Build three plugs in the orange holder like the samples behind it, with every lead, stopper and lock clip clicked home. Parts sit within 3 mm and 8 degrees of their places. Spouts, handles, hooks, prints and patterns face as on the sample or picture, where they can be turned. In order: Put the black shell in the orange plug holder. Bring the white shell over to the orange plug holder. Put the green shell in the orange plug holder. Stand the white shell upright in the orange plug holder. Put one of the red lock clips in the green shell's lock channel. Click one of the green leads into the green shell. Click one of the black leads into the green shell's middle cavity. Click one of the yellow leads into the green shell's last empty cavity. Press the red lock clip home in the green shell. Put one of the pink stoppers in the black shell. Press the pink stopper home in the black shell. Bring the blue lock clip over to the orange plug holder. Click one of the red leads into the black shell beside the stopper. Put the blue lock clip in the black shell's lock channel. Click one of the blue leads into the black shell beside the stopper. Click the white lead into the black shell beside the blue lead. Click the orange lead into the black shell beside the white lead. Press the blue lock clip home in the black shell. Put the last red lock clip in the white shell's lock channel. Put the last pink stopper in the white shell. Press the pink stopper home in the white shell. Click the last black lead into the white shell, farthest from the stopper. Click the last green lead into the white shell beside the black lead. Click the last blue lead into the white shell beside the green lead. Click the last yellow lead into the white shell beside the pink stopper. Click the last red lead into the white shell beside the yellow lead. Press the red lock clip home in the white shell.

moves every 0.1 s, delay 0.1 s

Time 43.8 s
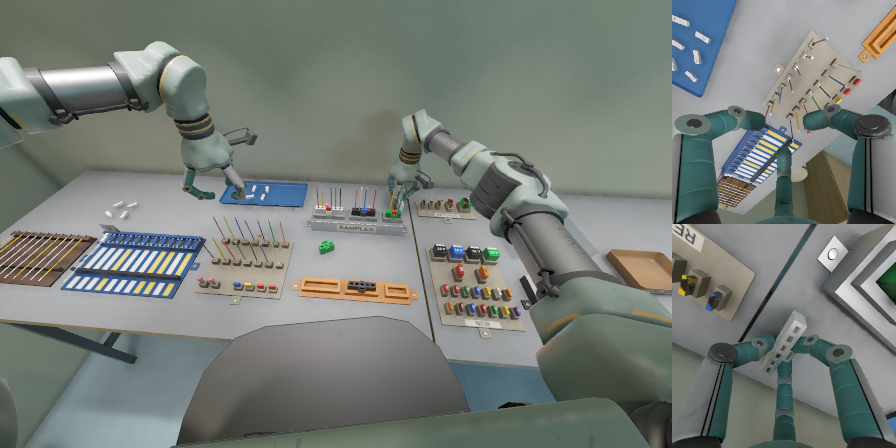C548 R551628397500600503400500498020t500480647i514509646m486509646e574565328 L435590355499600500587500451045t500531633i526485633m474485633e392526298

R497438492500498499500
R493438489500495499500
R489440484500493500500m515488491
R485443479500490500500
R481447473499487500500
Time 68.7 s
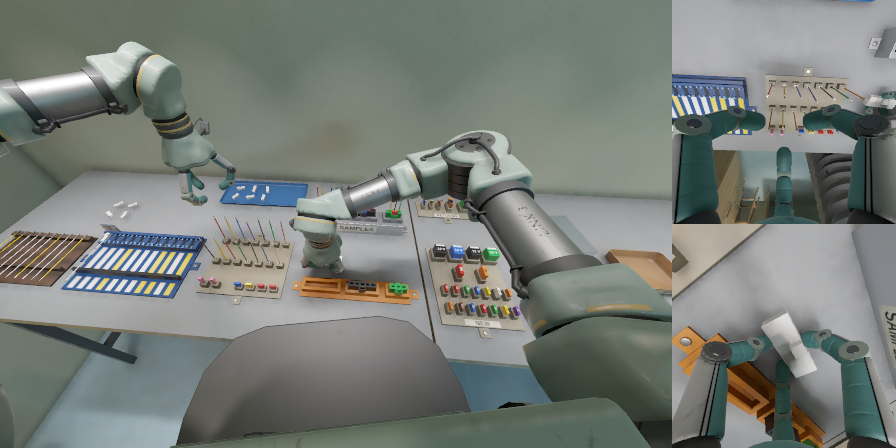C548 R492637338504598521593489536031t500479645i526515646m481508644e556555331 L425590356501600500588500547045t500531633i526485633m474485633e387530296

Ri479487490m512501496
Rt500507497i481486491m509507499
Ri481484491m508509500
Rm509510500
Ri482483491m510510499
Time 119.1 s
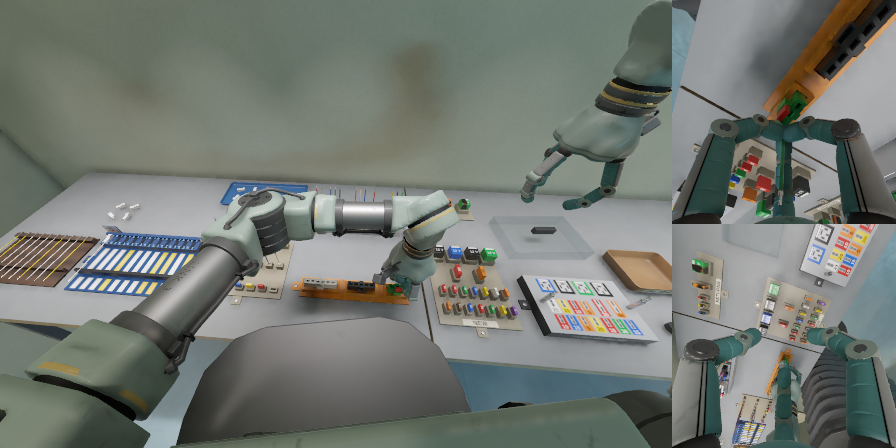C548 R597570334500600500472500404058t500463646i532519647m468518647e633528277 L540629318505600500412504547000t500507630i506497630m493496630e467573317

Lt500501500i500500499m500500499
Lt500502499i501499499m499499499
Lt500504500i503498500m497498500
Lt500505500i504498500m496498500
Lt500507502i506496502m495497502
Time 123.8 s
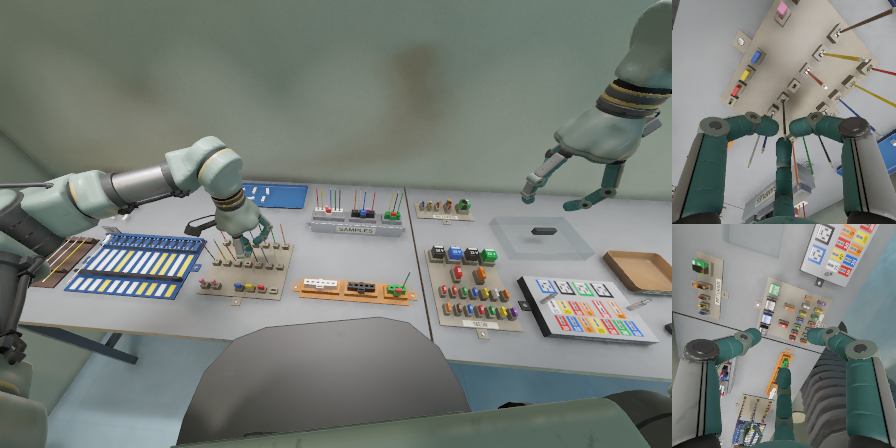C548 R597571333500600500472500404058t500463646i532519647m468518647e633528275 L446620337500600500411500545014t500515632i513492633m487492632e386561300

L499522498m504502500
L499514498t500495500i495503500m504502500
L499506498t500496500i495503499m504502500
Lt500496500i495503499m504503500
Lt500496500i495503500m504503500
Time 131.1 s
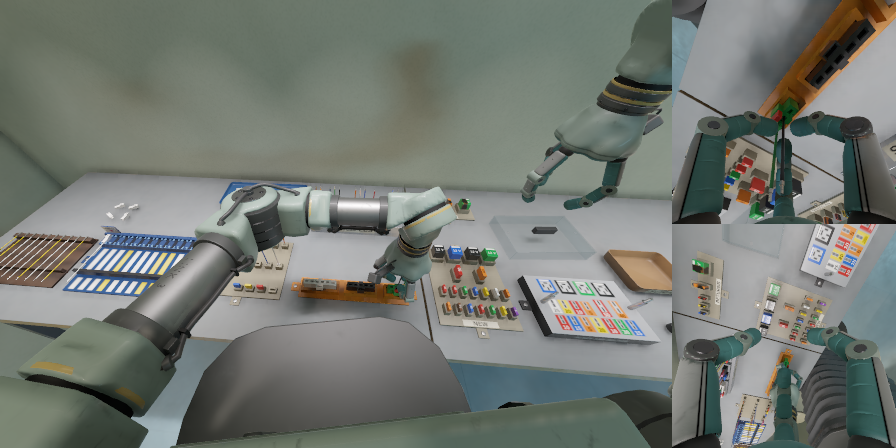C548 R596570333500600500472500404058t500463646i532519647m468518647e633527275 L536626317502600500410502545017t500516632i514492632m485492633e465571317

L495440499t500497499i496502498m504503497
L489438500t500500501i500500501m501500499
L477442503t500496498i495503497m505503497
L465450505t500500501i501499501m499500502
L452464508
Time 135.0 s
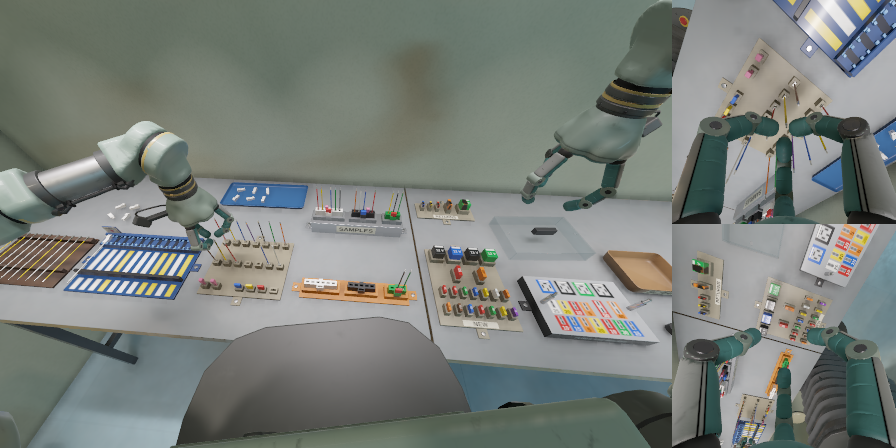C548 R597571333500600500472500404058t500463646i532519647m468518647e634528275 L423613339500600500411500545014t500515633i513493633m487493633e374556288

L499524501
L499531499
L499533496
L499529496t500495500i496502500m504502500
L499521497i495503500
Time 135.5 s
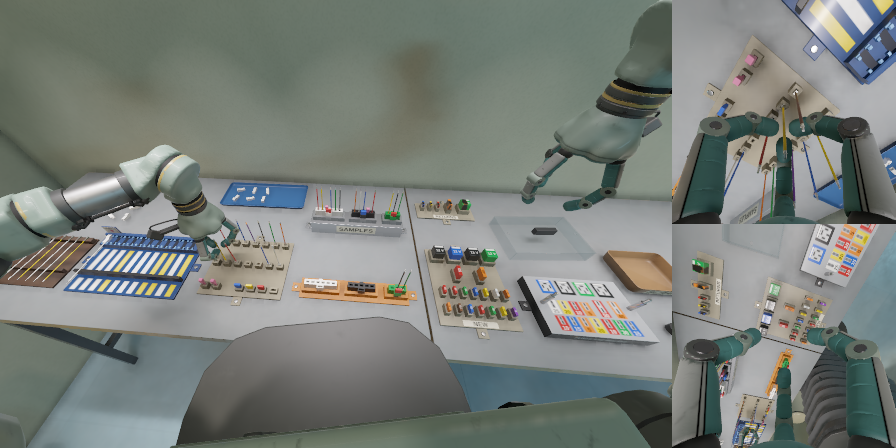C548 R597571333500600500472500404058t500463646i532519647m468518647e634528275 L423624339499600499410500544013t500515633i513493633m487493633e375561288

L500514498t500495500m504502500
L500507499t500495500i495503500m504503500
Lt500495500i495503500m504503500
Lt500495500i495503500m504503500
Lt500496497i494503495m505503496
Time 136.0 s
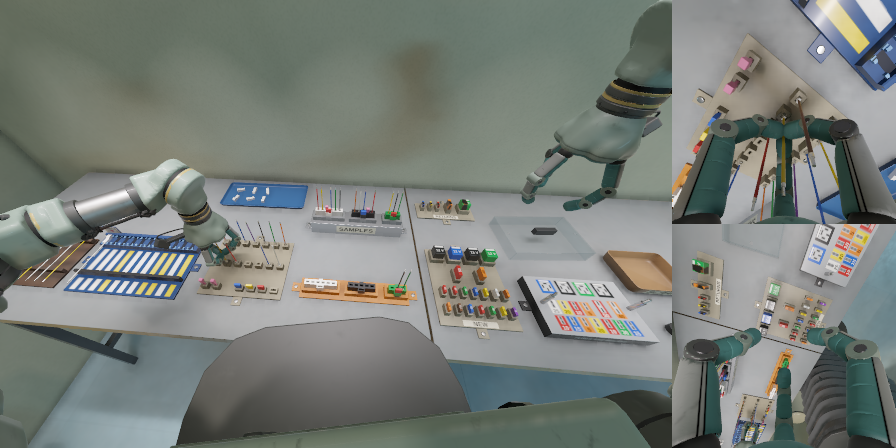C548 R597571333500600500472500404058t500463646i532519647m468518647e634528275 L423630339499600500410500544000t500507633i507496634m492496633e375565288

Lt500489490i484509484m516509485
L499498499t500482482i476514471m524513472
L499490499t500481481i475514469m526514469
L500480499t500480482i474514470m527514470
L500462499
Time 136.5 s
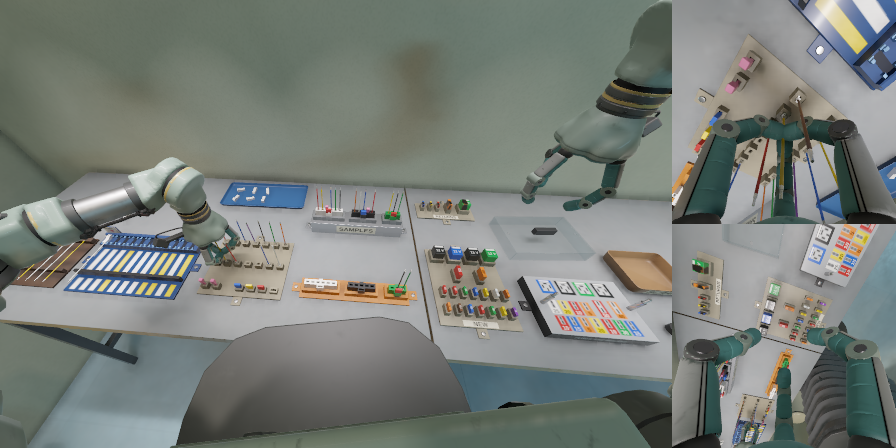C548 R597571333500600500472500404058t500463646i532519647m468518647e634528275 L423627339499600500410500544000t500505632i506497632m493497632e375564288

L500448499
L504438498
L510437497
L525446495
L540457492
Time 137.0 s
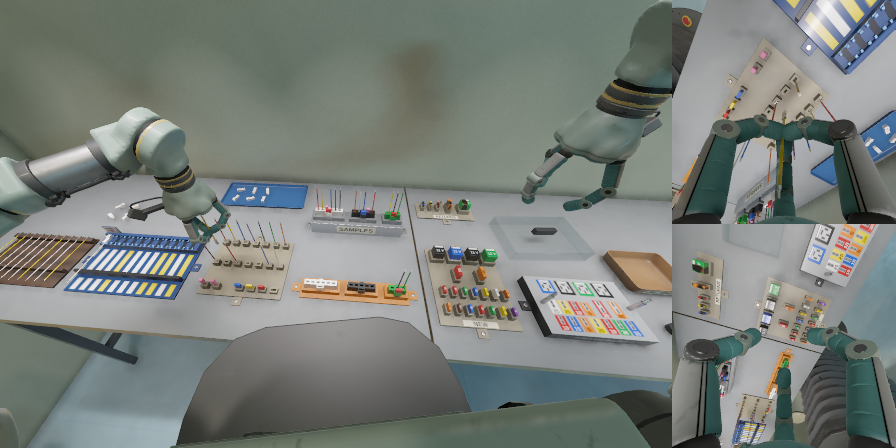C548 R597571333500600500472500404058t500463646i532519647m468518647e634528275 L425604338499600500410499544000t500505632i506497633m493496632e375553289

L554473490
L561485490
L564496489
L564502488
L564508488
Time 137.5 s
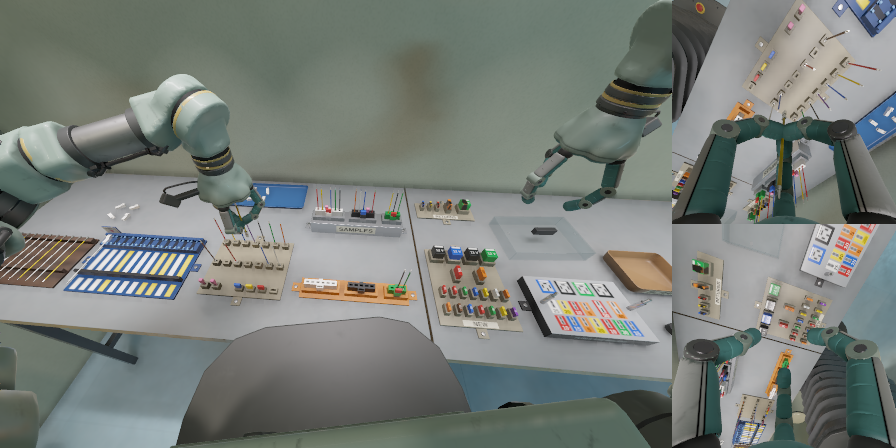C548 R597571333500600500472500404058t500463646i532519647m468518647e633528275 L451595334499600500410499544000t500505632i506497633m493496632e388546301

L563511488
L563514489
L562514488
L562514489
L562515488
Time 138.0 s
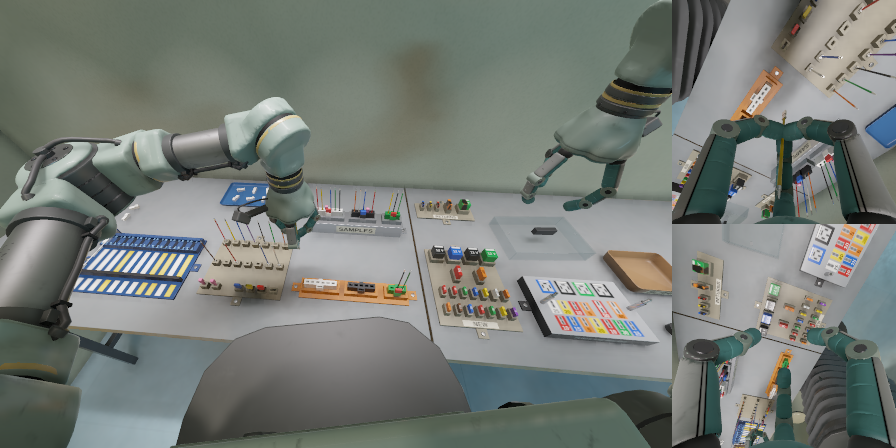C548 R597571333500600500472500404058t500463646i532519647m468518647e633528275 L483602329499600500410499544000t500505632i506497633m493496632e415553316

L563515489
L562515488
L562514488
L562514488501501499500
L561516485e560518498
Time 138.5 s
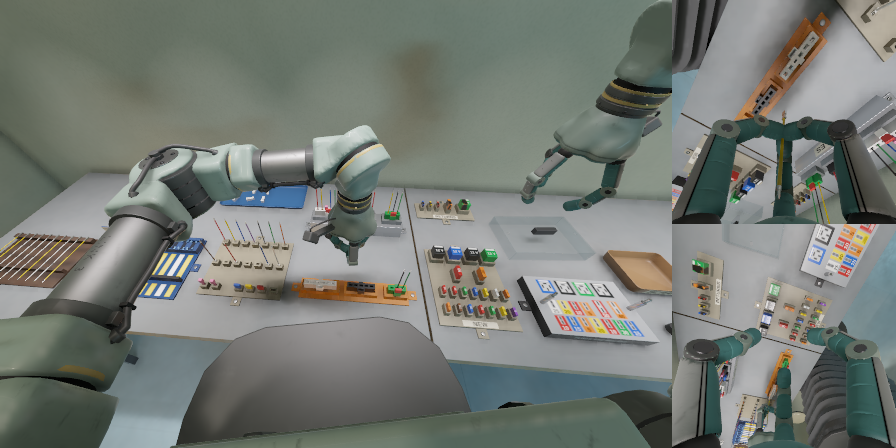C548 R596571333500600500472500404058t500463646i532519647m468518647e633528275 L509608325499600499410499544000t500505632i506497633m493496632e437557321

L557517483i473514469m527514469e557518495
L548520481
L536522483
L520520489
L508516494
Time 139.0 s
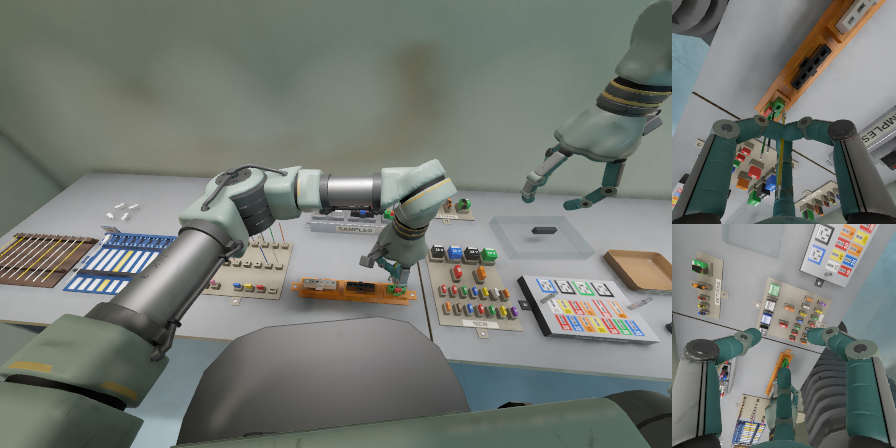C548 R596570333500600500472500404058t500463646i532519647m468518647e632527275 L532617318499600500411499545000t500505632i506496633m493496632e461564319

L501510498
hold
hold
hold
hold
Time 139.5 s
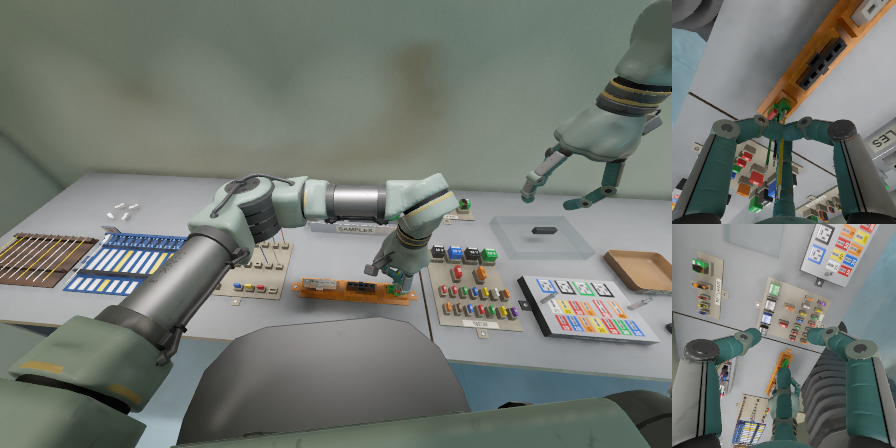C548 R596570333500600500472500404058t500463646i532519647m468518647e633527275 L533621317500600500410500545000t500505632i506496633m493496632e463567318

hold
L498498499
hold
L498498499
Lt500481483m528513469
hold
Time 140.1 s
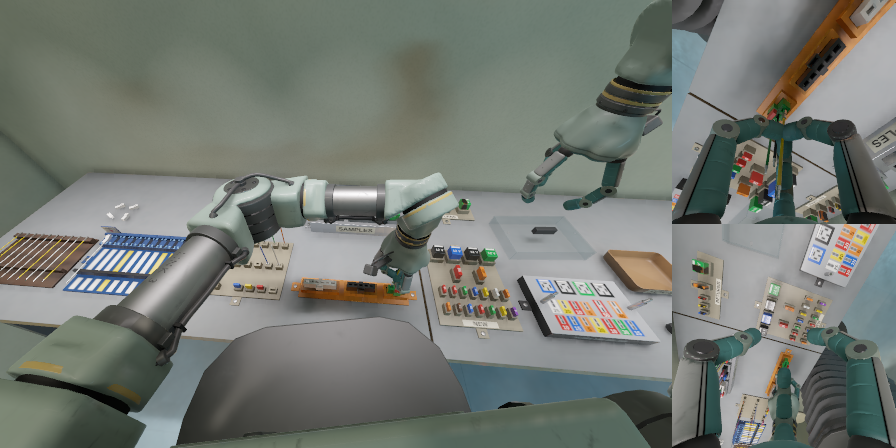C548 R596570333500600500472500404058t500463646i532519647m468518647e633527275 L533621317500600500410500545000t500505632i506496633m493496633e463567318

hold
L498501499499499497500
L498503499498499495500
L498505499
L499505499499500498500
L499507499
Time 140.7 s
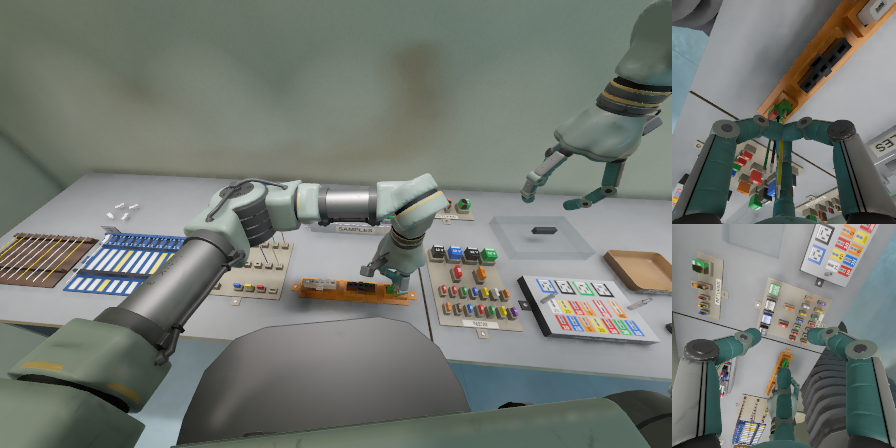C548 R596570333500600500472500404058t500463646i532519647m468518647e633527275 L533622317504600498410504544000t500505632i506496633m493496633e461570318

L500511499
L499514499
L499515499
L499514499
L499514499
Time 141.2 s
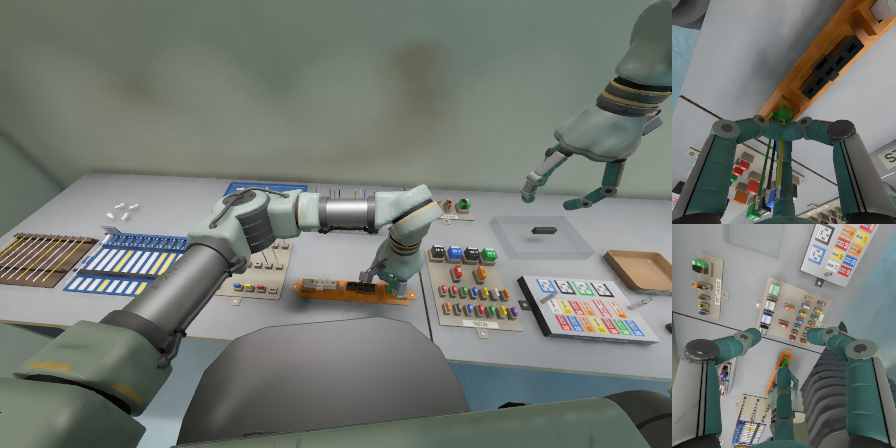C548 R596570333500600500472500404058t500463646i532519647m468518647e633527275 L533628317504600498410505544000t500504632i506496633m493496632e460574318

L499516499
L499517499t500481481i474516469m527515470
L499517499
L499517499499500501500
Lt500480483i474515471m527515472
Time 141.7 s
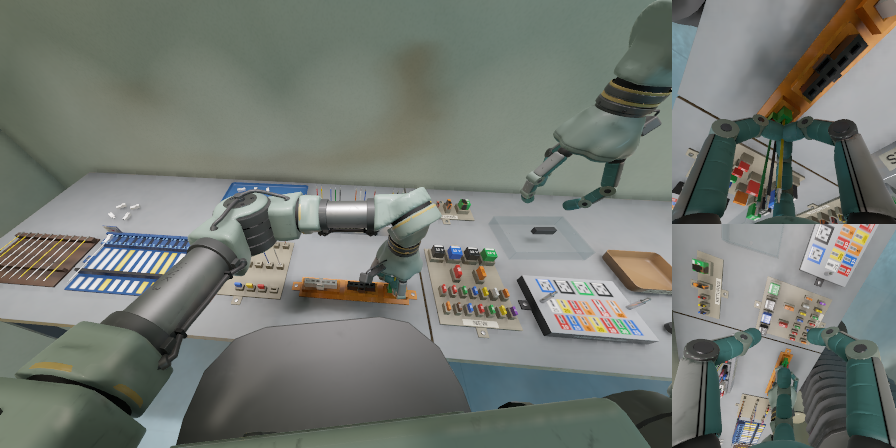C548 R597570334500600500472500404058t500463646i532519647m468518647e633528277 L534629318505600499410505544000t500505631i506496631m492496631e461575318

hold
hold
L499508499
L499502499t500484488i479512480m522512480
L499501499t500494496i491505494m509505494
Lt500501500i500500499m500500499
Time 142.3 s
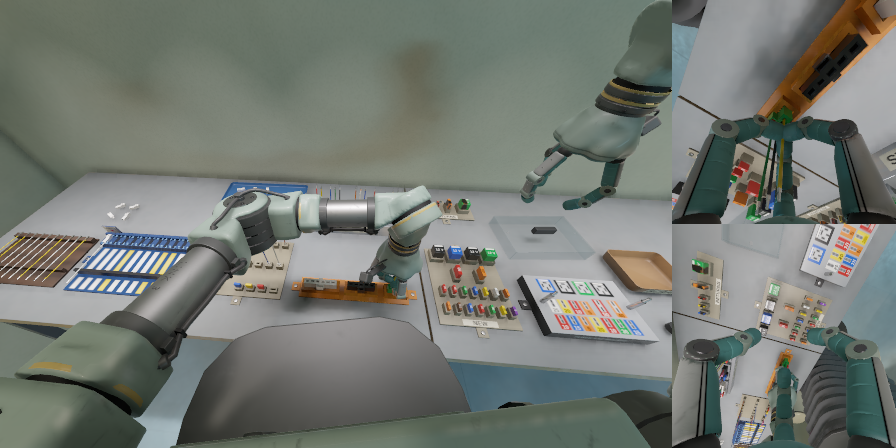C548 R597570334500600500472500404058t500463646i532519647m468518647e633528276 L533628318505600498410505544000t500506631i506497632m493496632e460575318

Lt500502500i501499500m499499500
L498501498t500504500i503498500m497498500
Lt500505500i504498500m496498500
L499499499t500507500i505497500m495497500
Lt500505501i504497501m497498501
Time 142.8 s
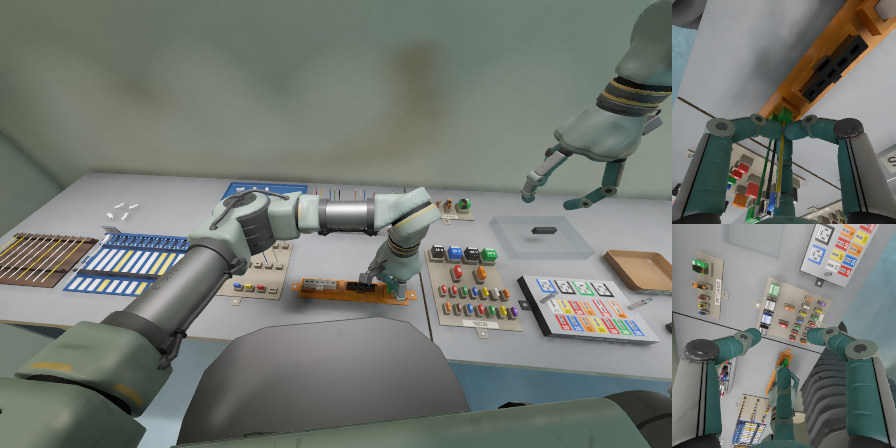C548 R596570333500600500472500404058t500463646i532519647m468518647e633527275 L533629317504600498410505544006t500510631i509495631m490495631e460575317

hold
hold
L500498499t500505501i504498501m496497501
L503498501501500501500t500506500i505497500
L506497503501501502500t500505500m496497500
L507497504502501503500
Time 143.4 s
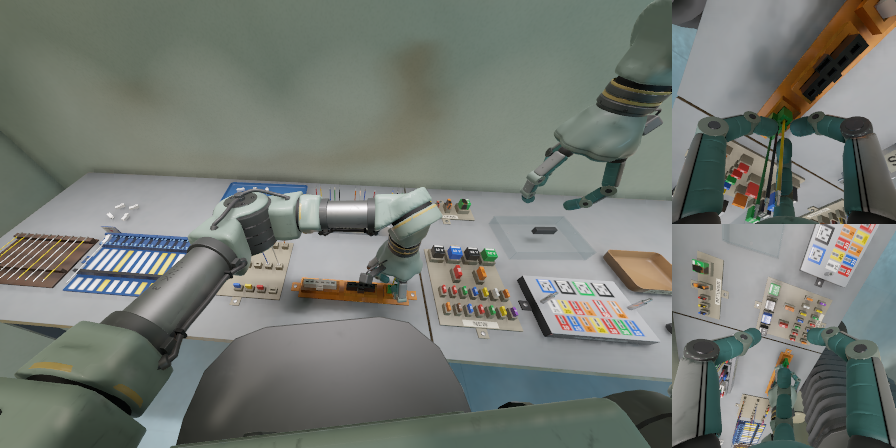C548 R596570333500600500472500404058t500463646i532519647m468518647e633527275 L533629318504600498410504544019t500518632i515491633m485491633e461575317

L507499504502501503500
L504502502
L501506500
L499511499
L499514499
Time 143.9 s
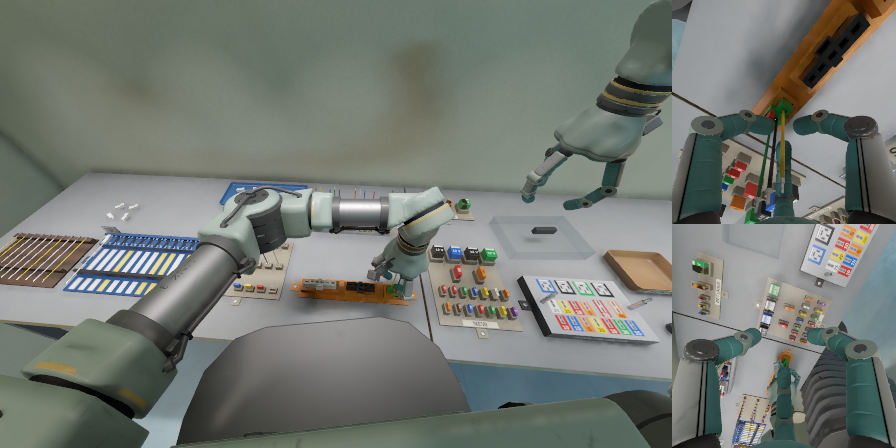C548 R596570333500600500472500404058t500463646i532519647m468518647e633527275 L536630319500600500411500545024t500520632i517490632m483490632e465573317

L499516499i502499503
L499517501i503499506
L498516502i504498509
Li505496511
Li507495514
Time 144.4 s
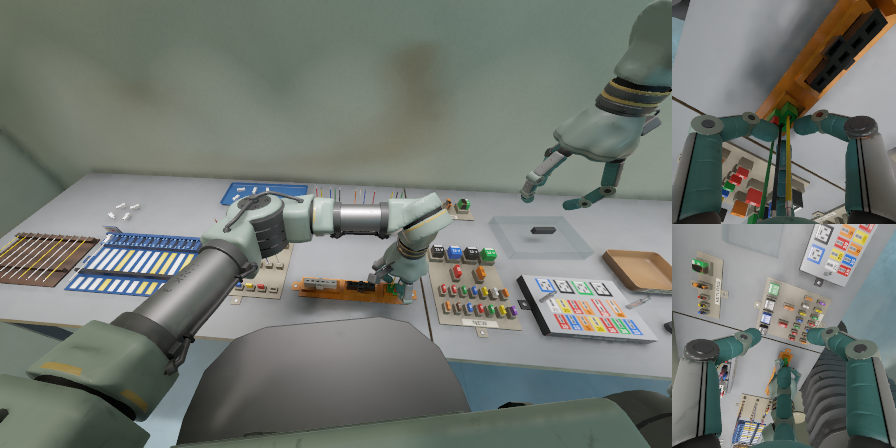C548 R596570334500600500472500404058t500463646i532519647m468518647e633528277 L537632319501600499411501545021t500520632i514493624m483490633e466575317

Li508494515
Li509493517
L497512504i511492518
L497505504i511491518
L497497504
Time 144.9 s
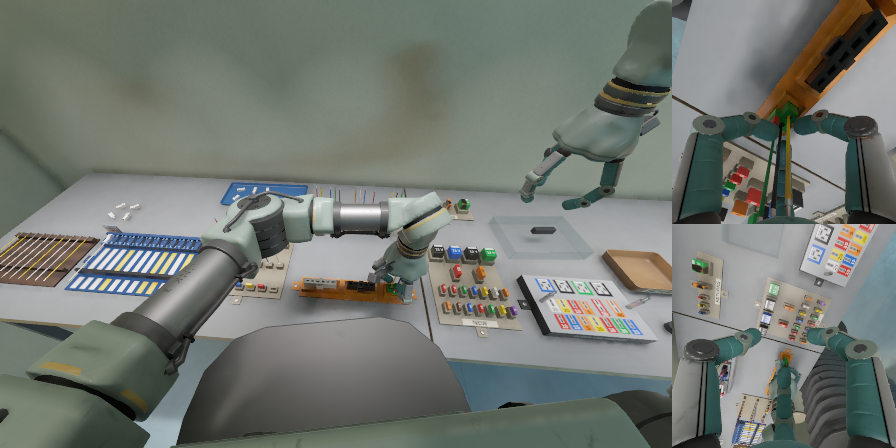C548 R596570334500600500472500404058t500463646i532519647m468518647e633528277 L537632319501600498411502545021t500520632i514493626m483490633e466575317

L497491503i510491514
L498484500
L498469498
L498451497t500497501i496502499m503502500
L496438497t500495498i502500499m507504496
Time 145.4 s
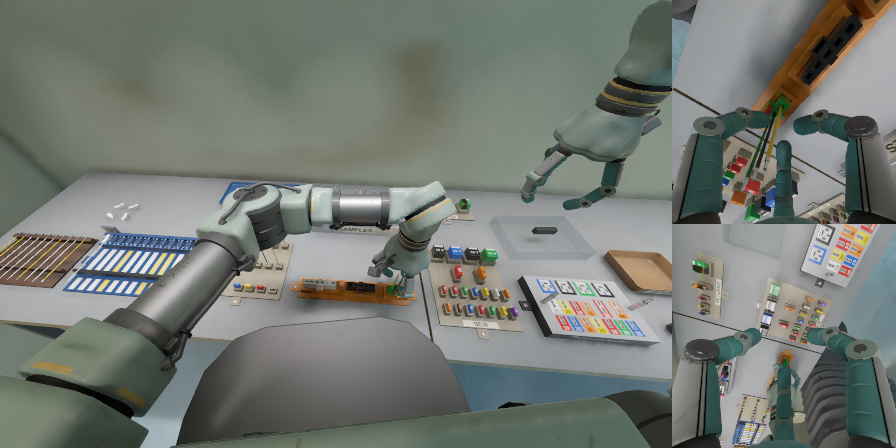C548 R596570333500600500472500404058t500463646i532519647m468518647e633527275 L536625319500600499411501545029t500520632i523485641m483490633e465569317

L491435498t500497500i510496498m503502500
L480439499500501500500i505499493e486462505
L468446500i500501493
L453459501500502500500i495503494
L443472501i493504498
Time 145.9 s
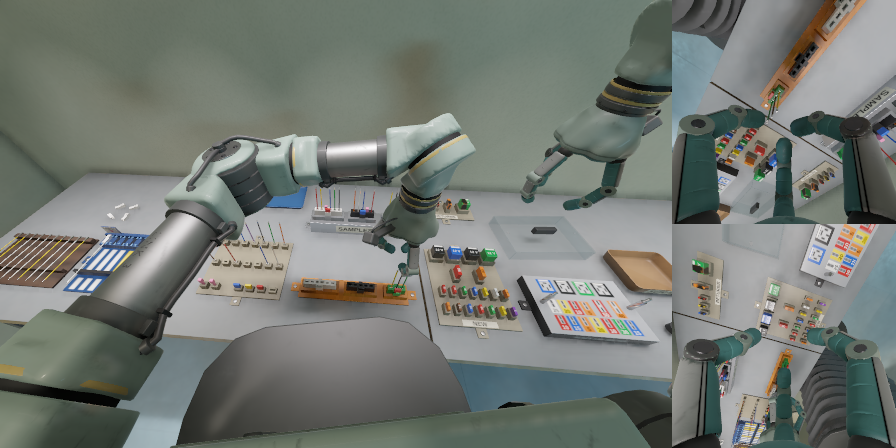C548 R596571333500600500472500404058t500463646i532519647m468518647e632527276 L530599319500600500411500546025t500516632i526485635m486492632e460552320

L436485500499502500500i491505499m501500500
L435493499499502501500t500492495i487507492m511507492
L434498499500502501500t500500501i497501499m499500500
L434499500500502501500t500499500i497502499m502501499
L434499500500502500500t500504503i501500504m494496504
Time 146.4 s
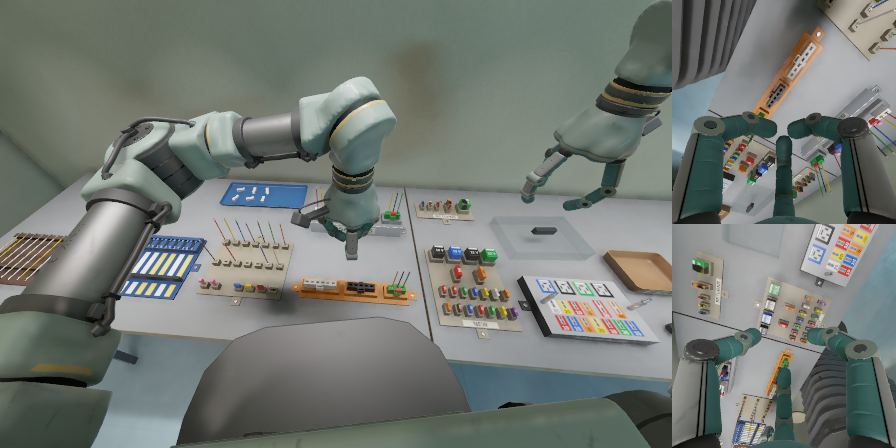C548 R596571333500600500472500404058t500463646i532519647m468518647e633528275 L502591320500600500412500548009t500512630i514492629m492496629e434547320

L434499500499502500500
L434499500500502500500e438503478
L434499500500502501500t500501500
L434500500500502501500
L434499500500502501500
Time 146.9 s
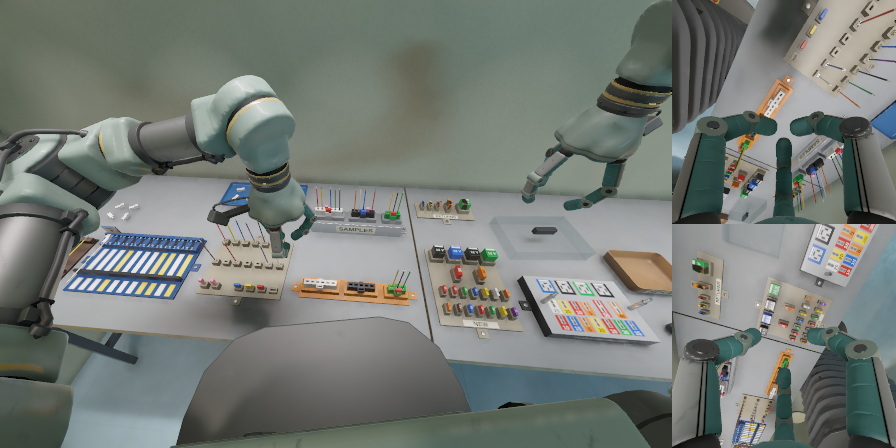C548 R597570333500600500472500404058t500463646i532519647m468518647e633528275 L472591320501600500414501551017t500516633i515492633m486492632e404548312

L434499500500502500500
L434500500500503500500
L435505500
L438514500500502501500
L446528500
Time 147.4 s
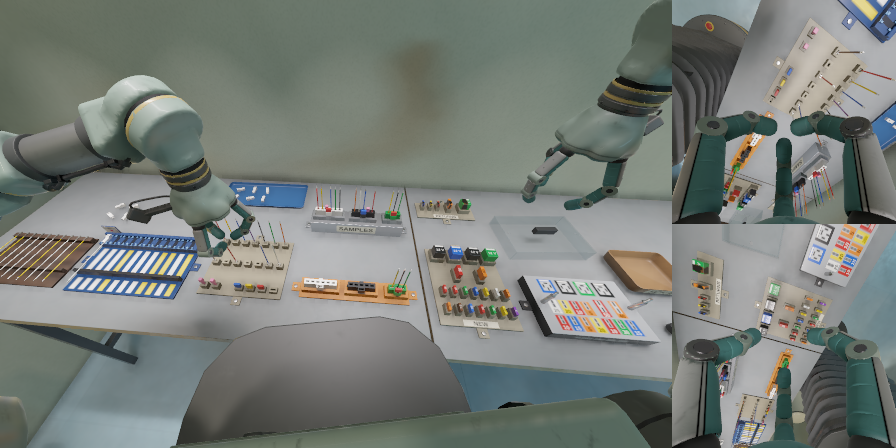C548 R597570333500600500472500404058t500463646i532519647m468518647e633528275 L442592321501600500416501554017t500516633i515492633m486492633e379547293

L456542499500501501500
L470553499500501500500
L481559499
L489557500
L492550499
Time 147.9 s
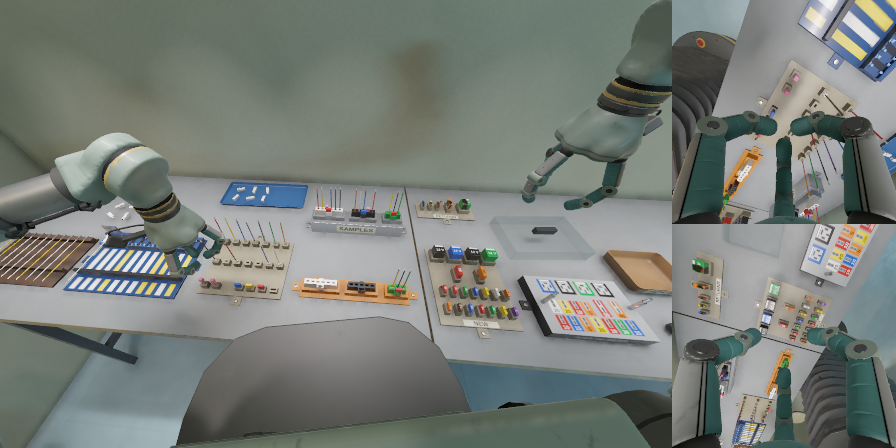C548 R597570333500600500472500404058t500463646i532519647m468518647e634528276 L424611321501600499417501556017t500516633i515492633m486492633e368557279

L495536499
L497523499
L499511499
hold
hold
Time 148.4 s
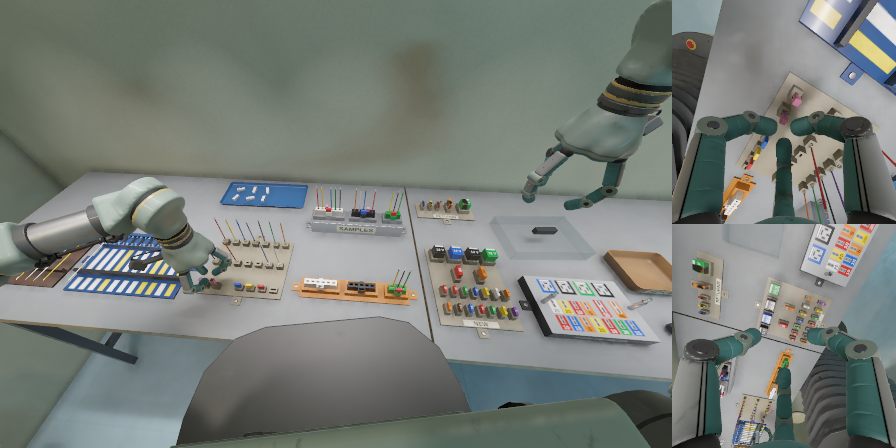C548 R597570333500600500472500404058t500463646i532519647m468518647e634528275 L422628321500600500417501556017t500516633i515492633m486492633e367565277

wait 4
L500499500
hold
hold
L500499499
hold
hold
L500504499500501500500
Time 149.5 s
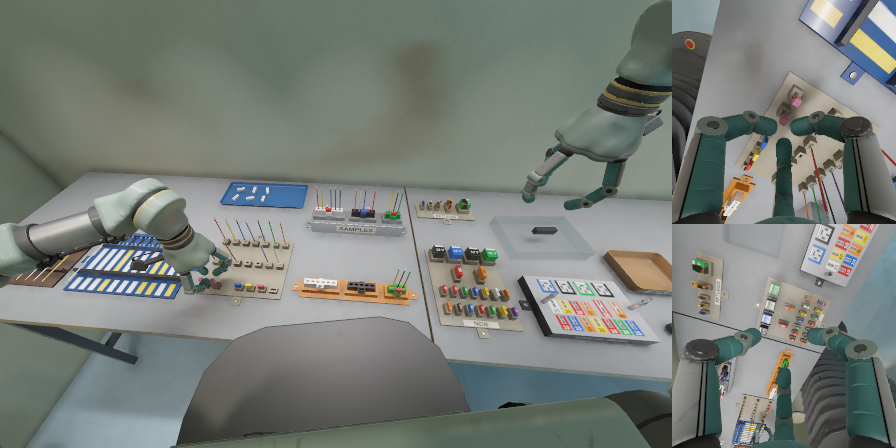C548 R597570333500600500472500404058t500463646i532519647m468518647e633528275 L422628321500600500417500556017t500516633i515492633m486492633e367565277

L500509499
L500513498
L499513498t500496500i496502500m503502500
L499510499t500495500i495502500m504503500
L500506499t500495500i495502500
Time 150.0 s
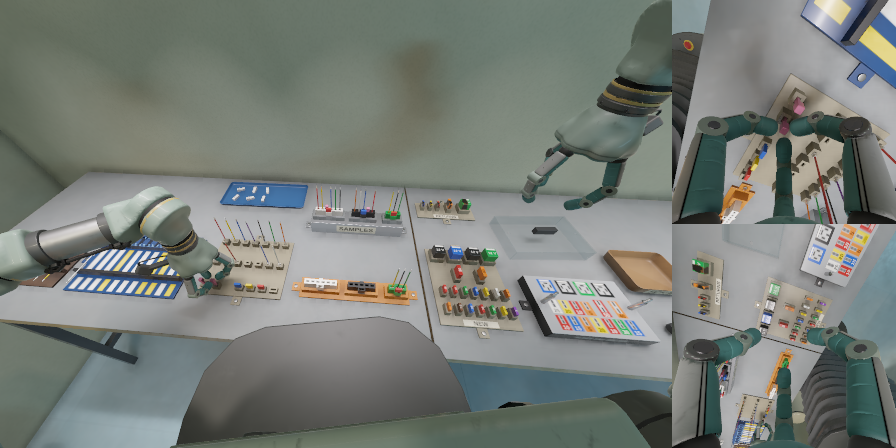C548 R597570333500600500472500404058t500463646i532519647m468518647e633528275 L422633321500600500418500557014t500515633i513493633m487492633e368567277

L500502499t500495500i495503500m504503500
L500500499t500501500i499501500m501500500
Lt500495496i492505494m508504494
Lt500490492i485509487m515508487
Lt500485488i481511481m520511481
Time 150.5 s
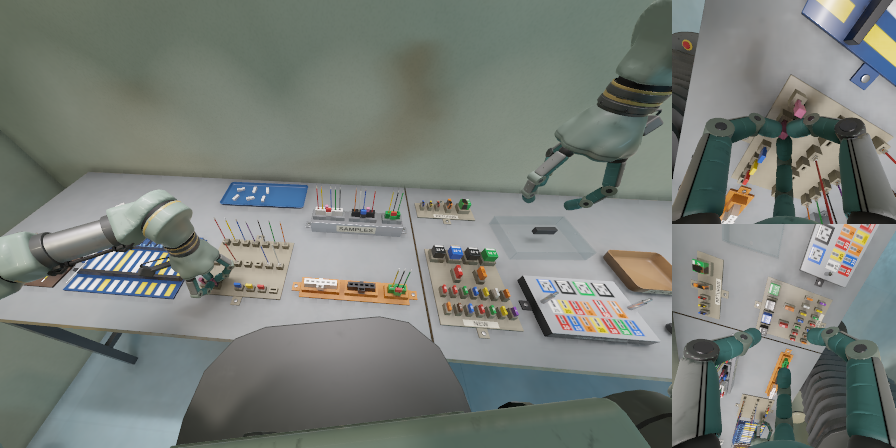C548 R597570333500600500472500404058t500463646i532519647m468518647e633528276 L422634321500600500418500557006t500511632i509495632m490495632e368568277

L500498499m519510483
L500491499t500486490i482510483
L500483499
L504472499
L511466499
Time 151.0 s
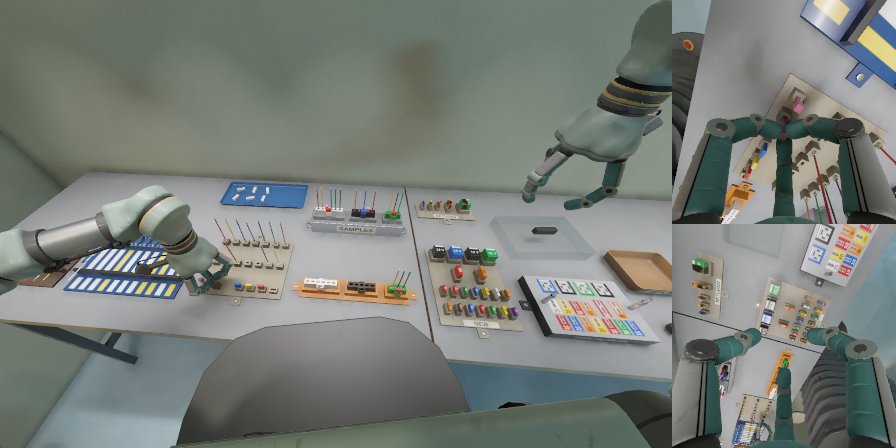C548 R597570333500600500472500404058t500463646i532519647m468518647e634528275 L422630321500600500418500557005t500510632i509494632m490495632e368567277

L527471498
L542481498
L554491497
L559495498
L561497497
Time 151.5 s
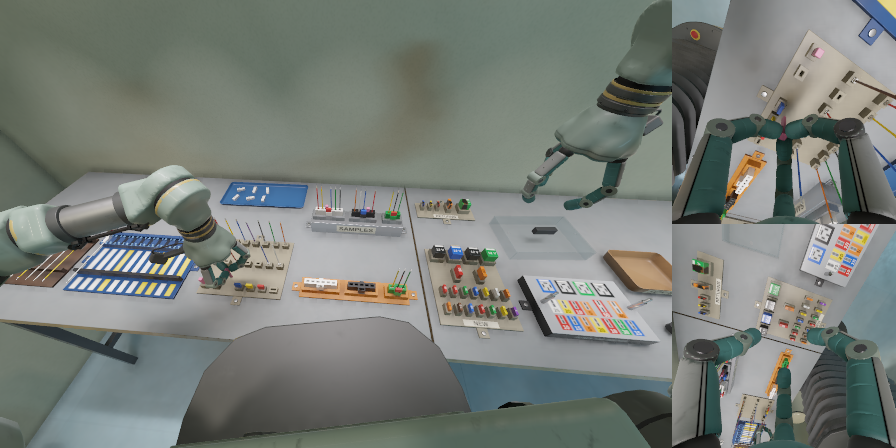C548 R597570333500600500472500404058t500463646i532519647m468518647e633528276 L438621321500600500418500557005t500510632i509494632m490495632e374564287

L562497497
L562497496
L562497497
L561498497
L561498497
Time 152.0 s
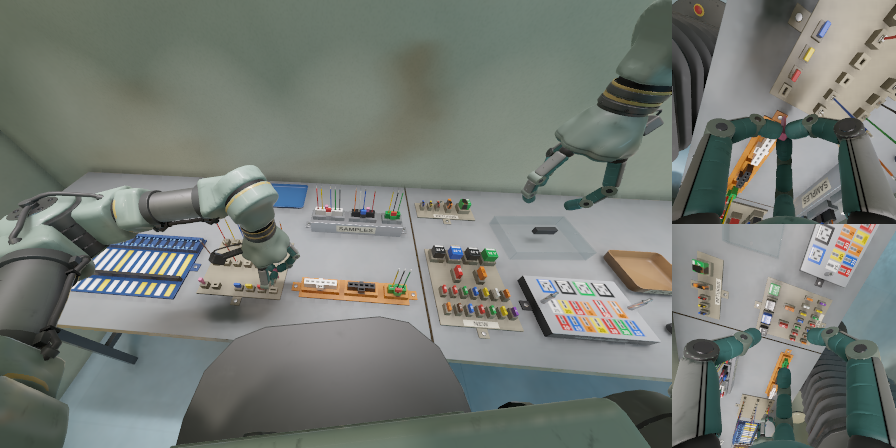C548 R597570333500600500472500404058t500463646i532519647m468518647e633528275 L467620320500600500417500557005t500510632i509494632m490495632e396567306

L561498497
L561497497
L561497497
L561497497
L560497497
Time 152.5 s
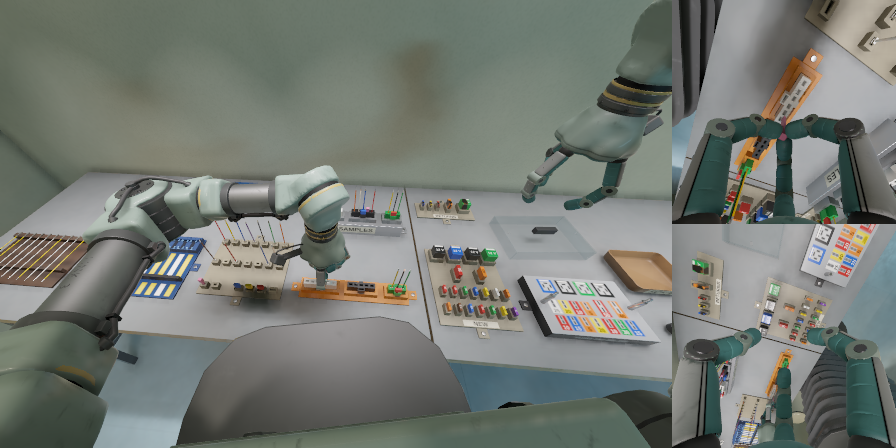C548 R597570333500600500472500404058t500463646i532519647m468518647e633527275 L495620319500600499418500557005t500510632i509494632m490495632e423568317

L556498497
L545504497
L532511497
L517515498
L507514499
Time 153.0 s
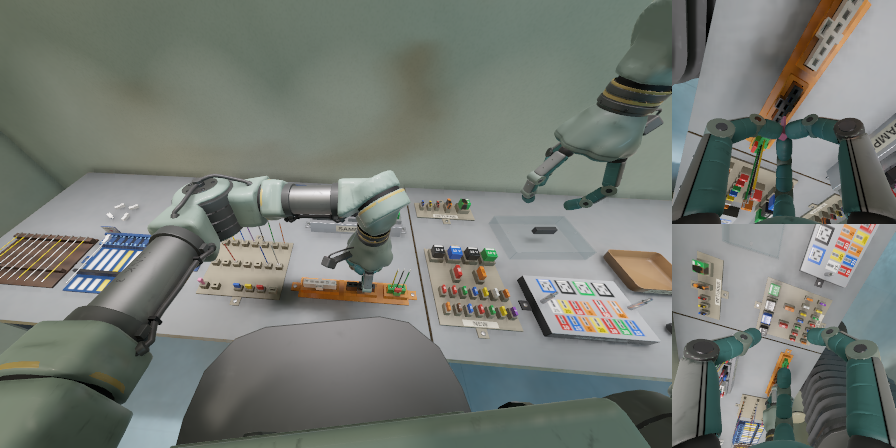C548 R596570333500600500472500404058t500463646i532519647m468518647e633527275 L517622318500600499418500557005t500510632i509494632m490495632e446569320

L501508500501500500500
hold
hold
hold
hold
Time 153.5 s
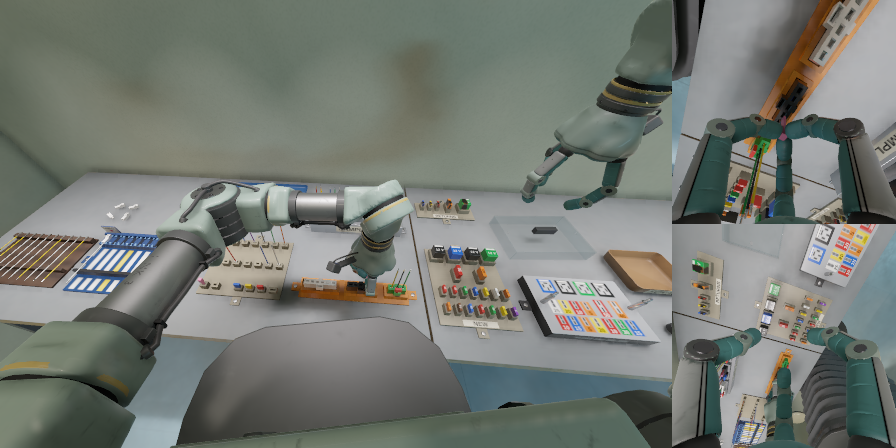C548 R596570333500600500472500404058t500463646i532519647m468518647e633527275 L518625319500600500418500557005t500510632i509494632m490495632e448572319

hold
hold
L498499498
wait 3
L499500500498497501500
L499501500496495502500
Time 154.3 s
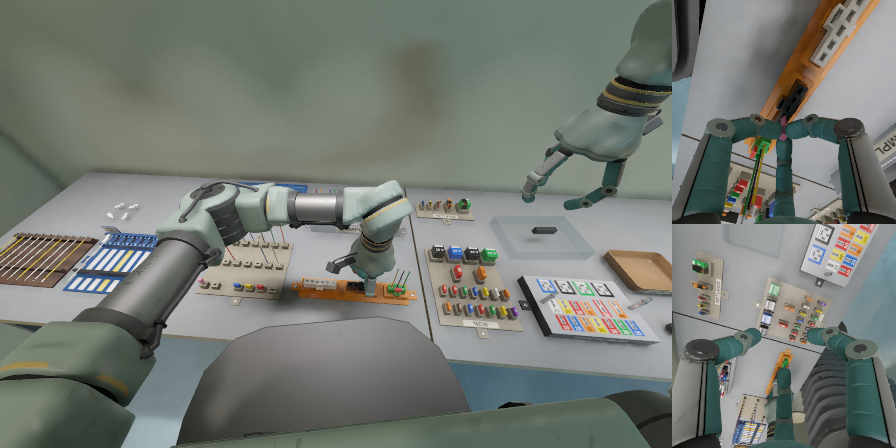C548 R596570333500600500472500404058t500463646i532519647m468518647e633527275 L518625318500600500417500556005t500510632i509494632m490495632e448572319

L500503500496495502500
L500505500
L499508499
L499510499
L498512499
